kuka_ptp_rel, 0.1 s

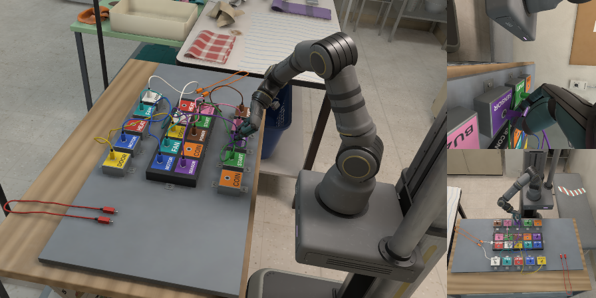R joints 17 26 -39 115 -119 -88 -23, 379 -156 80, 66 15 -74, -22 97 -1, 2, tips 12 28 104, 14 47 106, 5 38 52. Torso joints 524. Base. Camera 348 775 780, 6 -77 -63, -99 -15 9

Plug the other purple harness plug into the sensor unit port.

PTP_REL {A1 0.18, A2 0.32, A3 0.04, A4 -0.20, A5 0.08, A6 -0.10, A7 -0.17}
GRIP(0.0)
SET_thumb({thumb_x 1.0, thumb_y 3.1, thumb_z -3.0})
SET_index({index_x 1.9, index_y -3.1, index_z -4.2})
